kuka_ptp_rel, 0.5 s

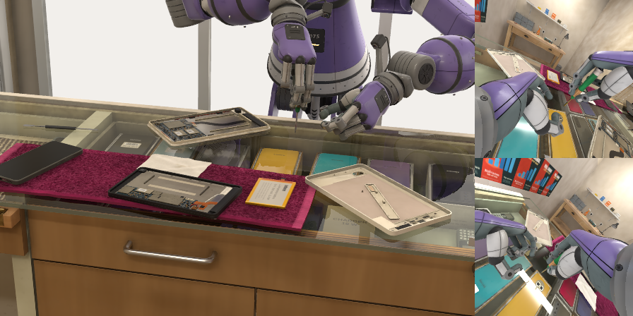R joints 109 14 -71 79 46 -74 41, 654 35 94, 15 -3 -99, 93 34 14, 0, tips 15 39 124, 25 56 125, 7 52 125, -10 43 57. L joints 84 47 -63 94 65 -24 76, 638 76 49, 16 -88 -45, -98 -18 0, 20, tips 17 -23 106, 17 -72 108, 6 -44 74, -10 -40 66. Torso joints 421. Camera 1964 186 538, -90 -18 -39, -20 98 2

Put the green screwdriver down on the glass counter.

R: PTP_REL {A1 -0.03, A2 -0.56, A3 1.37, A4 -2.97, A5 3.50, A6 0.20, A7 -2.40}
R: GRIP(0.0)
L: PTP_REL {A1 0.18, A2 -3.14, A3 0.40, A4 -1.80, A5 -2.71, A6 -1.00, A7 1.56}
L: GRIP(12.4)
L: SET_thumb({thumb_x -0.2, thumb_y -4.5, thumb_z -0.3})
L: SET_index({index_x 0.0, index_y 6.4, index_z 0.0})
